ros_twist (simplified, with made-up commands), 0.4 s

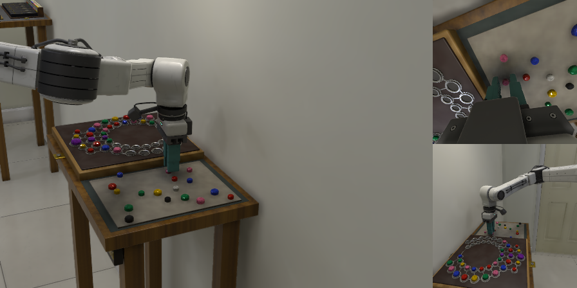R 815 -201 24, 0 0 -100, -36 -93 0, 21. Base. Camera 108 -1163 600, 61 69 -40, 76 -65 4

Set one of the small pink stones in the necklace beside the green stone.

twist: {linear: {x: 0.000, y: 0.000, z: -0.012}, angular: {x: 0.00, y: 0.00, z: 0.00}}
gripper: {position: 0.021}
cmd_vel: {linear: {x: 0.000, y: 0.000}, angular: {z: 0.000}}
